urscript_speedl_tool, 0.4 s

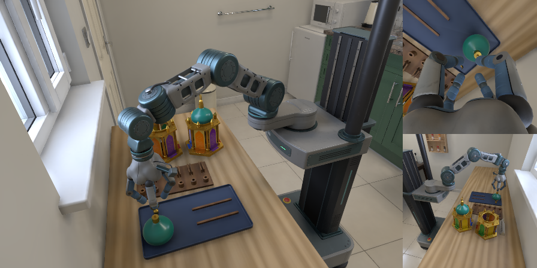R -187 580 572, 1 100 0, -97 1 -25, 42, tips 0 -30 157, 30 0 157, 0 30 157, -30 0 157. Base. Camera 730, -4 54 84, 100 7 0

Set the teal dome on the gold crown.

speedl(in_tool([0.053, 0.015, 0.064, -0.01, -0.01, -0.05]), a=5)
rq_move(189)
set_thumb([0.000, 0.000, 0.000])
set_index([0.000, 0.000, 0.000])
set_middle([0.000, 0.000, 0.000])
set_ring([0.000, 0.000, 0.000])
set_base([0.000, 0.000, 0.000])
